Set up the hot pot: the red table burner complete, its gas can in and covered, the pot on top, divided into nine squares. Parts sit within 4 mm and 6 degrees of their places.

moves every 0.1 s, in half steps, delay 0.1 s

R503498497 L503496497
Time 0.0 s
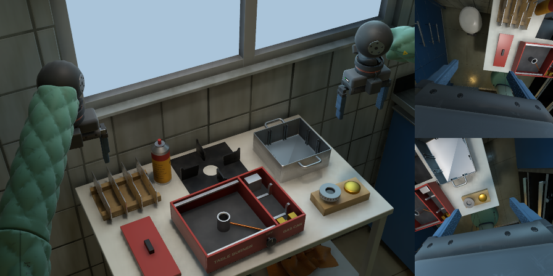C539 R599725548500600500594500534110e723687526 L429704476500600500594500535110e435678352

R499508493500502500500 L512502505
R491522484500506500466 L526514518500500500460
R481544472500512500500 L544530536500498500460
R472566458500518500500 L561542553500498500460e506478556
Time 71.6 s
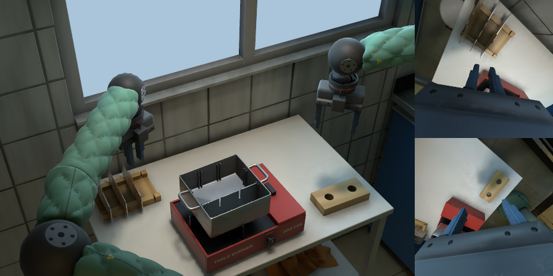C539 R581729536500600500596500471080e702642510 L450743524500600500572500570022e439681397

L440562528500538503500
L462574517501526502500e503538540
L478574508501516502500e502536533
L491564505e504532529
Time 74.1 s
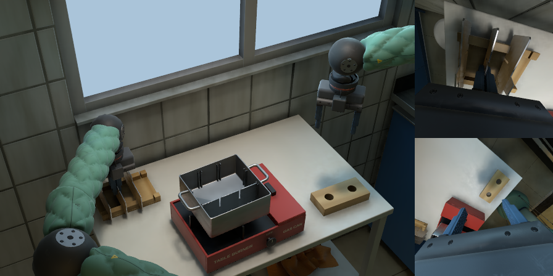C539 R582729536500600500596500471080e702641510 L435779531500600499590500544002e438697406

hold
hold
L503492500
L503476500e508494519
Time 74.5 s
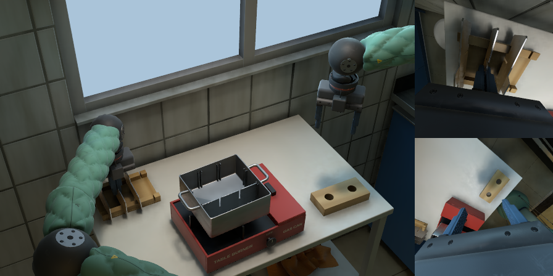C539 R582729536500600500596500471080e702641510 L435779531500600499590500544002e438697406

L503456500e509486513
L503440497e509480513
L503430497
L502412499
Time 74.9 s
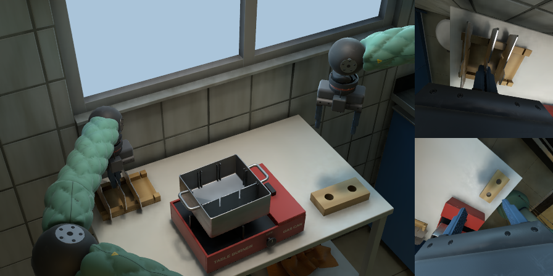C539 R582729536500600500596500471080e703642510 L435771531500600499590501544002e438694406

L504400499
L504388499e513466512
L509384498500496500500e516460513
L523386493500486500500e516458510
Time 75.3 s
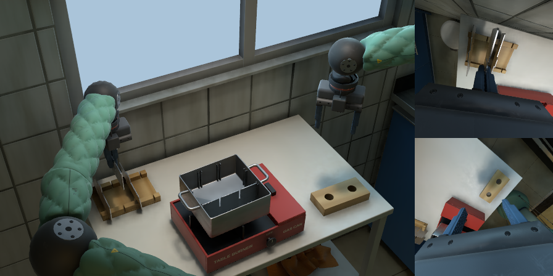C539 R581729536500600500596500471080e702642510 L435751531500600500590500544002e439687404

L541396486500476500500e512466505
L564420476500462500500e510468499
L583444471500448500500e508472493
L593472467500440500500e505480493
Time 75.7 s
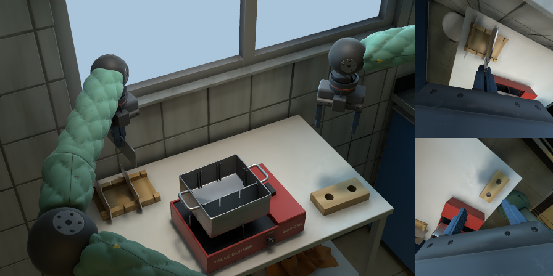C539 R582729536500600500596500471080e702642510 L445733528500600500578500562002e441678401

L598486466500438500500e505484496
L599494465500438500500e506484498
L598494466500438500500e507482502
L595494466500438500500e508482506
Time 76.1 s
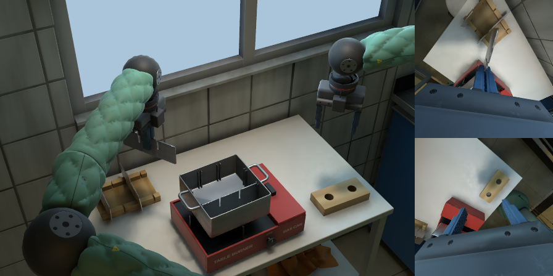C539 R582729536500600500596500471080e702642510 L464730521499600500544500590002e441673396

L596496465499438498500e509480508
L599494465500438497500e512478508
L598494466502438499500
L596494468500438500500
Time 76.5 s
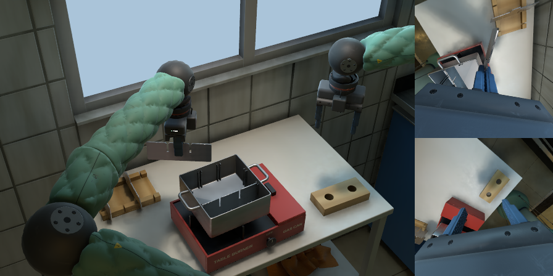C539 R582729536500600500596500471080e702642510 L484730515500600500502500600002e443668394

L595496466500440500500
L586500468500446500500e518472518
L569508475500456500500
L545520485499470498500
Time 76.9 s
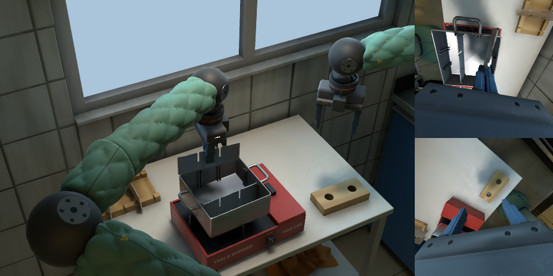C539 R582729536500600500596500471080e702642510 L501730508499600500462500593002e445663395

L523532490499484498500
L507524496
L503508497
hold
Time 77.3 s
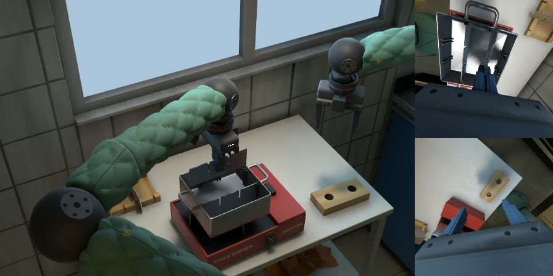C539 R581729536500600500596500471080e702642510 L505736507500600499452501588002e446662397

hold
hold
hold
L500498500
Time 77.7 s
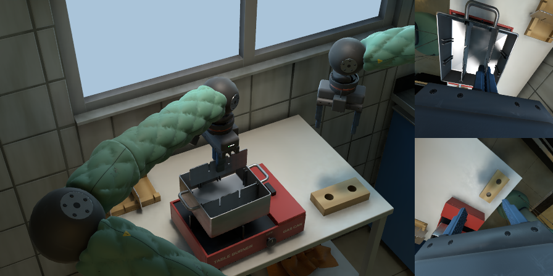C539 R582729536500600500596500471080e702642510 L506735507500600499453500588002e446662396

L500504500
L503508500
L504508499
L503506497
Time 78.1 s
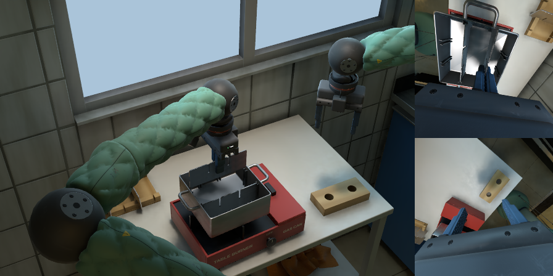C539 R582729536500600500596500471080e702642510 L506737507500600499453500588002e446663397

L503508497
L502508499
L502508499
L502508499
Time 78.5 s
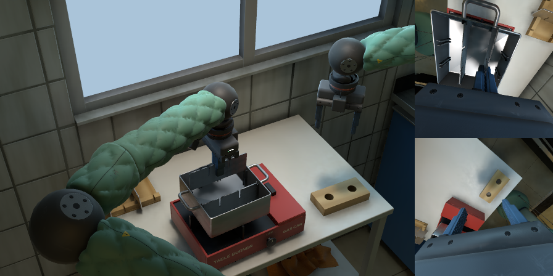C539 R582729536500600500596500471080e702642510 L505739507500600499453500588002e446664397

L503508497e503502513
L503508497
L503506500
L503508500
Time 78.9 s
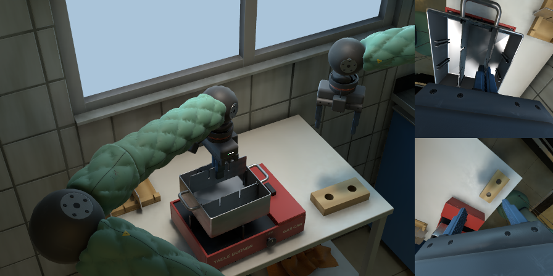C539 R582729536500600500596500471080e702642510 L506742507500600499453500588002e446664397

L502508499
L503510497
L503508497
L503508497
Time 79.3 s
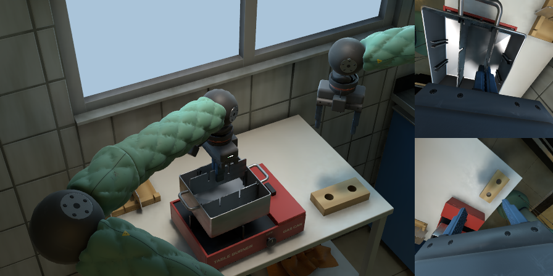C539 R582729536500600500596500471080e702642510 L506744507500600499453500588002e445665398

L502508499
L502508499
L502508499
L503508497
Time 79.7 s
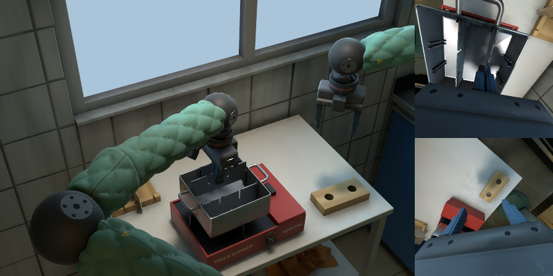C539 R582729536500600500596500471080e702642510 L505747507500600499453500588002e445666399

L504510499
L504508499
L502508499
L502508499
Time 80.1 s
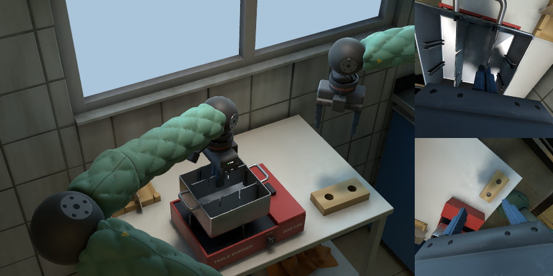C539 R582729536500600500596500471080e702642510 L506749507500600499453501588002e445667399

L502508499
L503508497e503500513
L503508497
L503506500
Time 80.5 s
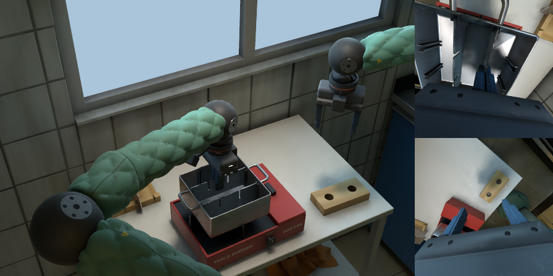C539 R582729536500600500596500471080e702642510 L505752507500600499453500588002e445668400

L503508500
L502506499503500500516
hold
L502496499498500501500
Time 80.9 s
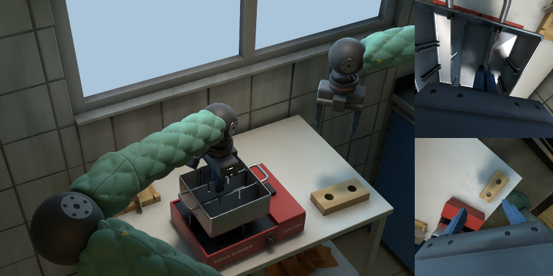C539 R582729536500600500596500471080e702642510 L505754507500600501453499588014e444668400

hold
hold
hold
hold
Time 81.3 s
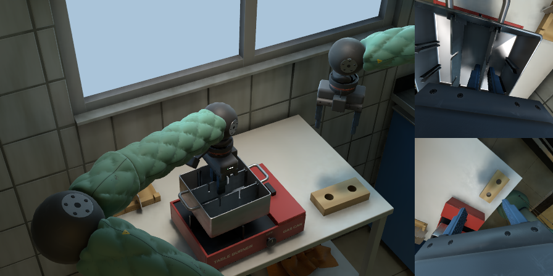C539 R582729536500600500596500471080e702642510 L505754507499600499453500588018e445668400

L503496497
L503490497
L504474499
L503450500
L497424503500504500500e509480498
L487410506500512500500e509478495
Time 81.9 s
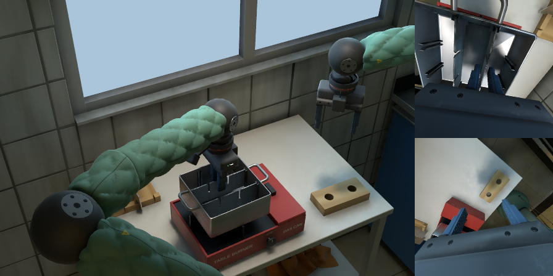C539 R582729536500600500596500471080e702642510 L506749507499600499453500588018e445667399

L469420513500526500500e504490499
L451444523500538500504e498506507
L435480532500550500500e495522515
L423506537500558500500e491534521
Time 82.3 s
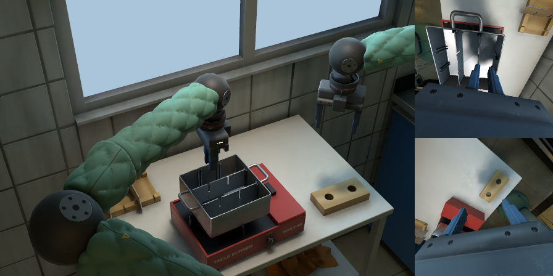C539 R582729536500600500596500471080e702642510 L499734510500600500468500595021e445664396

L422518538500562500500e491538523
L423520537500562500500e494536526
L422522535500562500500e495536528
L422522535501562502500e495536528
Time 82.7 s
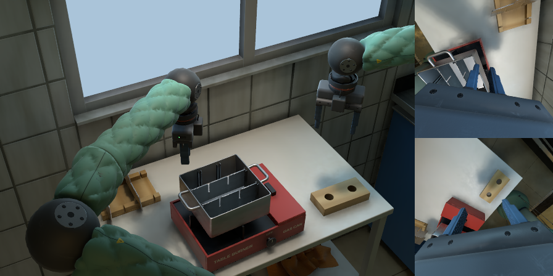C539 R581729536500600500596500471080e702642510 L483737518500600499510501599022e443670398

L421522537501562502500e497534534
L422522538501562502500e500534537
L422524538500562500500e503534540
L422526538500562500500e504534541
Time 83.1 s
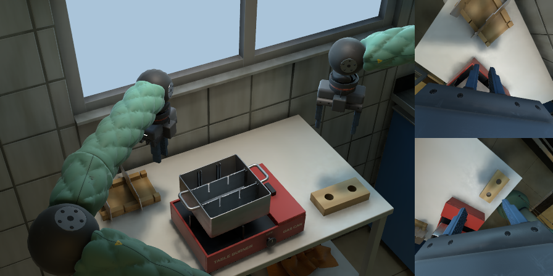C539 R582729536500600500596500471080e702642510 L466742526500600499551501586022e442677401

L423530537501562502500e505534543
L431538533501558502500e505538543
L446554526501544502500e505540543
L463564516501530502500e503540537
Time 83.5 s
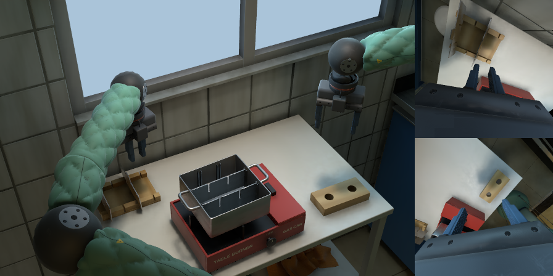C539 R582729536500600500596500471080e702642510 L450749533500600499583500556022e442683407

L484562506e502536530
L496544501500506500500e502528524
L502520499
hold
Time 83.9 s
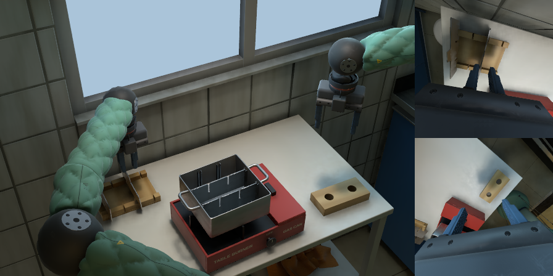C539 R581729536500600500596500471080e702642510 L445762536500600499590500544022e441689409

hold
hold
L500512497
L500528494
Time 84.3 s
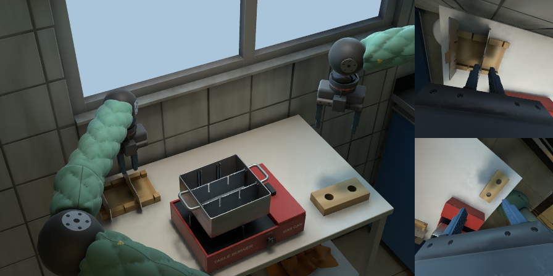C539 R582729536500600500596500471080e702641510 L445763536500600499590500544022e441689410

L500542494
L503544497
L503542497e505520522
L503532500501500502500
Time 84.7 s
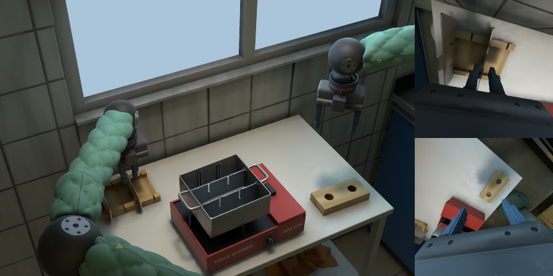C539 R582729536500600500596500471080e702641510 L444773535500600499590500544022e440693410

L503514500
L503504497
hold
L502496499500500500478
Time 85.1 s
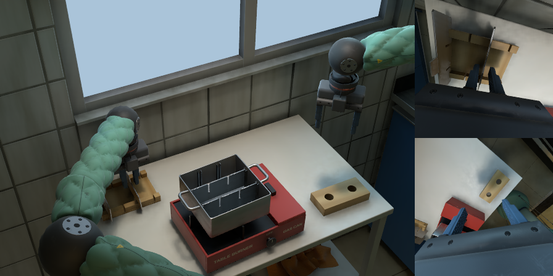C539 R582729536500600500596500471080e702641510 L445776535500600500590500544022e440694410

hold
hold
hold
hold
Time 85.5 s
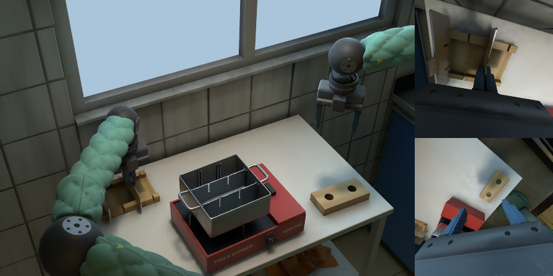C539 R582729536500600500596500471080e702642510 L444776535500600500590500544002e440694410

hold
L503476497
L503454497
L503436497
L504426499e510478512
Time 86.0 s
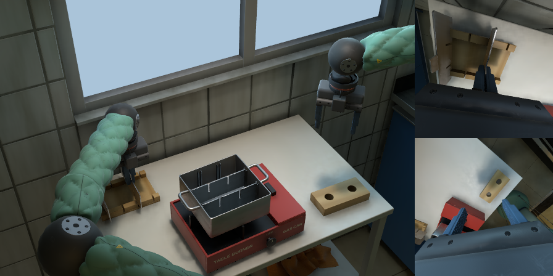C539 R581729536500600500596500471080e702642510 L444772535500600500590500544002e440693410

L503408500e513470515
L506392500e515466514
L509386495e513466510
L519380489e514462507
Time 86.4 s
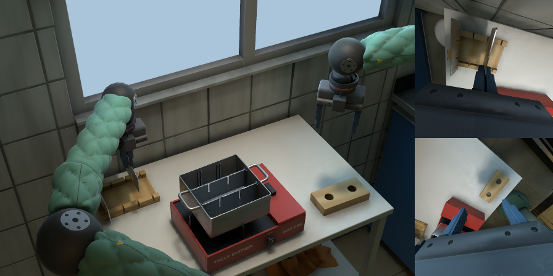C539 R582729536500600500596500471080e702642510 L445755535500600500590500544002e441686408

L540394473e509464495
L563410459500498500500e505466485
L581438447
L595460439
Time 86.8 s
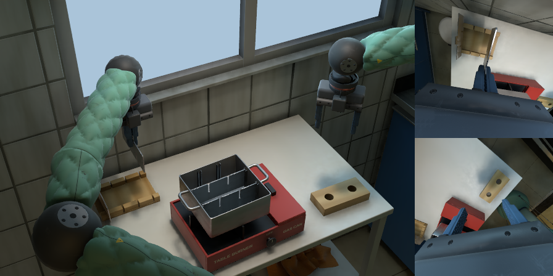C539 R582729536500600500596500471080e702641510 L452734531499600500590500544002e442677403

L600478435
L600484435499498498500e497490479
L603488435e500488484
L604488434499498498500e500488484
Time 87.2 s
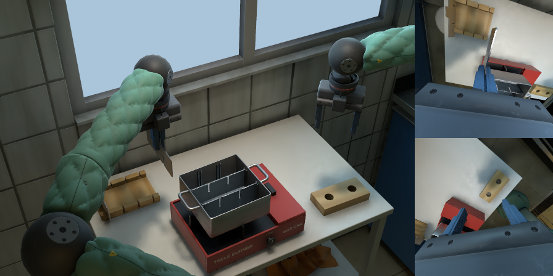C539 R582729536500600500596500471080e702642510 L471728518499600500589501545002e440675395

L603490433e499494490
L600490435500498500500e502492493
L593496439e503492497
L580504449499498498500
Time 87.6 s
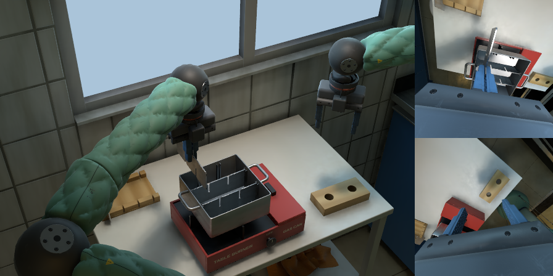C539 R582729536500600500596500471080e702642510 L491727505499600500589501546002e440672389

L555520466
L530532482
L512524492
L505508496
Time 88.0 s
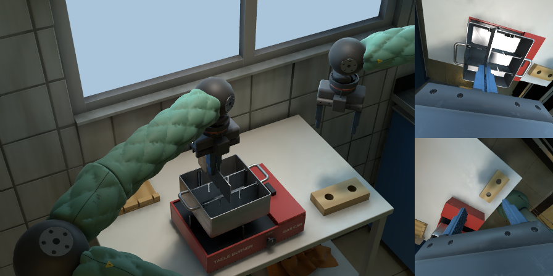C539 R582729536500600500596500471080e702642510 L503731498500600500588501547002e440672388

L503498497
hold
hold
L502500499
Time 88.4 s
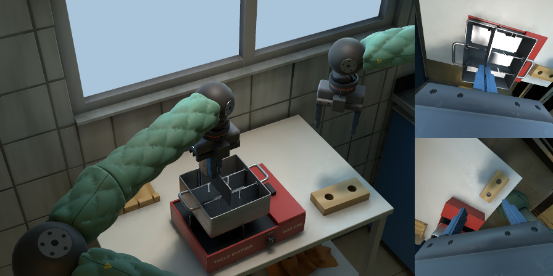C539 R582729536500600500596500471080e702642510 L503732497500600500588500547002e439673388

L502506499
L502510499
L503508497
L503508497
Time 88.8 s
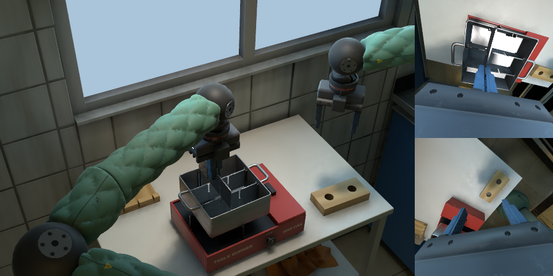C539 R582729536500600500596500471080e702642510 L503734497500600500588500547002e439674388

L504508499
L503508500
L503508500
L502508499
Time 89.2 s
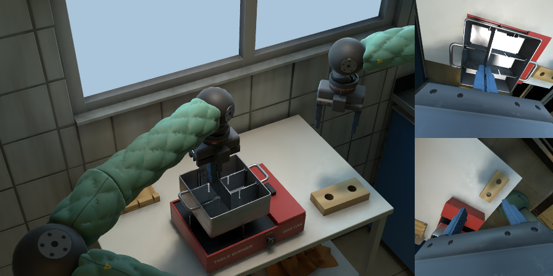C539 R582729536500600500596500471080e702642510 L503736497500600499588500547002e439675389

L502508499e502500511
L503508497
L503506497
L503508497
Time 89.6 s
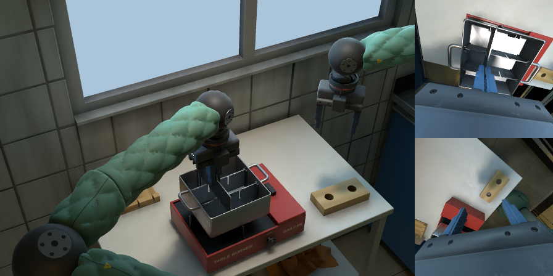C539 R582729536500600500596500471080e702641510 L503738497500600500588500547002e439675389

L502508499
L503508500
L504508499
L504508499
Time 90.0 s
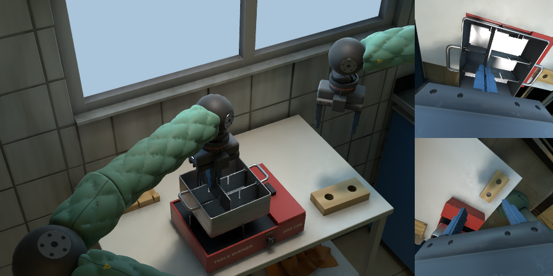C539 R582729536500600500596500471080e702642510 L503741497500600500588500547002e438676389

L503508497
L502508499
L502508499
L502508499
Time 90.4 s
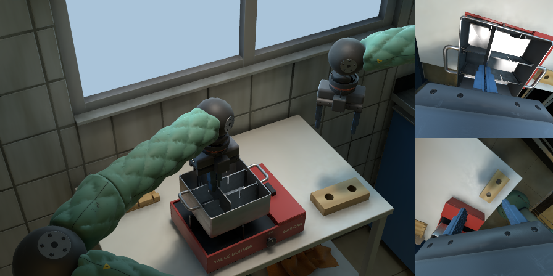C539 R582729536500600500596500471080e702642510 L503743497500600500588500547002e438677389

L503508497
L503508497
L503508497
L503508500
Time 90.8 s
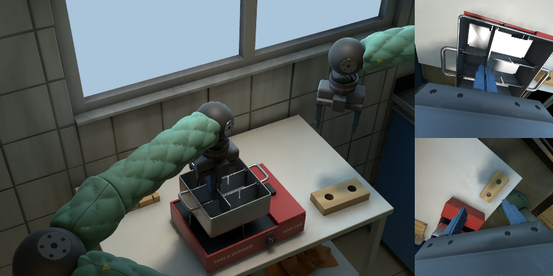C539 R582729536500600500596500471080e702642510 L503746497500600500588500547002e438678390

L503508500
L502508499
L503508497e503502513
L503506497e505496512
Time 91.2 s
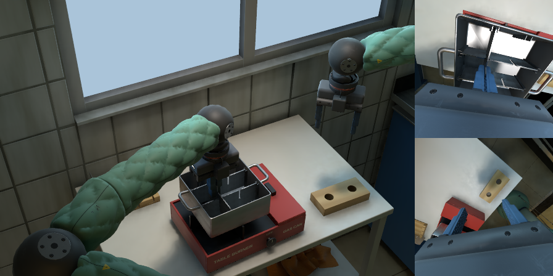C539 R582729536500600500596500471080e702642510 L503748497500600499588500547002e438679390

L503506500501500502516e503500513
hold
L502500499
hold
